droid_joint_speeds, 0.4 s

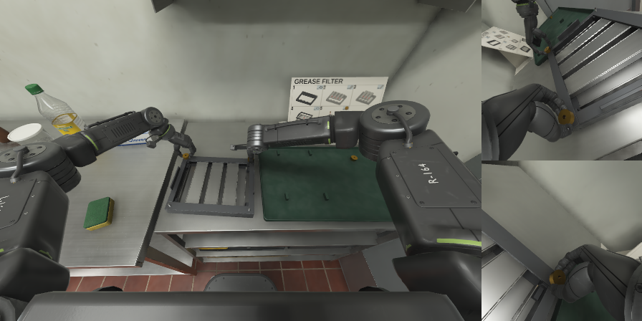R joints 92 19 -117 90 58 -59 90, 567 -43 53, -12 1 -99, 99 -6 -12, 20, tips 13 23 104, 20 56 105, 5 55 105, -8 34 48, -18 34 44. L joints 78 42 -94 65 115 -62 -69, 585 237 53, -1 13 -99, -15 98 13, 20, tips 12 -23 104, 19 -56 105, 5 -55 105, -8 -34 48, -18 -33 44. Torso joints 787. Base. Head 0 50. Camera 131 1 572, 63 0 -77, 0 -100 0

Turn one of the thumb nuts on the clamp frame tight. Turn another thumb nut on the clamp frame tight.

[-0.03, -0.03, 0.03, -0.03, 0.01, -0.11, 0.11, 0.94, 0.000, 0.000, 0.000, 0.000, 0.000, 0.000, 0.000, 0.000, 0.000, -0.001, 0.002, -0.003, -0.001, 0.002, -0.002, -0.01, -0.05, 0.03, -0.09, 0.00, -0.11, -0.14, 0.93, 0.000, 0.000, 0.000, 0.000, 0.000, 0.000, 0.000, 0.000, 0.000, 0.001, -0.003, -0.003, 0.000, 0.000, 0.000, 0.000, 0.000, 0.000, 0.000, 0.00, 0.00]
